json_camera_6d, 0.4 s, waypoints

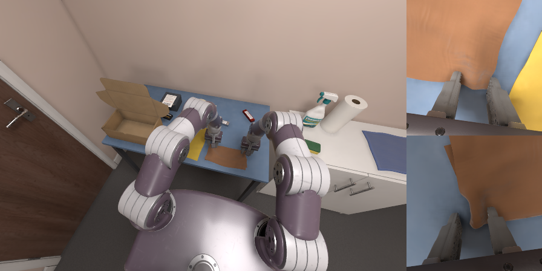R 259 99 929, -1 57 82, -97 -20 13, 38. L 59 55 959, 1 56 83, -97 -20 15, 38. Base. Camera 1637, 0 -57 -82
{"right": {"position": [0.259, 0.099, 0.929], "rotation": [-0.239, 0.795, -0.558, -0.971, -0.200, 0.130], "gripper": 0.038}, "left": {"position": [0.059, 0.055, 0.959], "rotation": [-0.247, 0.800, -0.546, -0.969, -0.200, 0.145], "gripper": 0.038}, "base": [0.000, 0.000, 0.000]}

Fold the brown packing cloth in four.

{"right": {"position": [0.259, 0.075, 0.892], "rotation": [-0.239, 0.795, -0.557, -0.971, -0.198, 0.134], "gripper": 0.038}, "left": {"position": [0.059, 0.031, 0.923], "rotation": [-0.246, 0.801, -0.545, -0.969, -0.200, 0.143], "gripper": 0.038}, "base": [0.000, 0.000, 0.000]}
